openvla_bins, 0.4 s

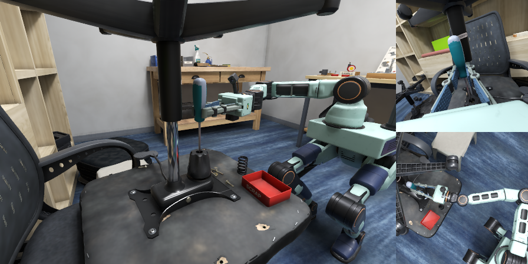R 13 -55 499, -68 23 -69, -73 -25 64, 21. Base. Camera 886, 0 -94 -33

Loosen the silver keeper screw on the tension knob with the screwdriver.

125 128 129 129 59 104 0 128 128 128
